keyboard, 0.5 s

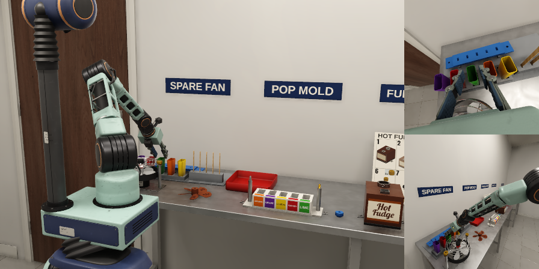R -201 492 1904, 20 73 66, 96 0 -30, 43. Base. Camera 615, 0 20 98, 100 0 0

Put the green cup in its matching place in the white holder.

> d1 f20 w6
